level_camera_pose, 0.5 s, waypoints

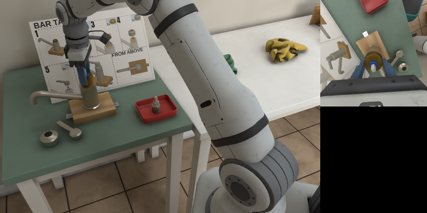R -250 534 773, 0 100 0, 0 0 -100, 49. Base. Camera 687, 0 65 76, 100 0 0
R438634443500600500500500400049 B500500500

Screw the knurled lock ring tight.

R438634443500600500412500452036
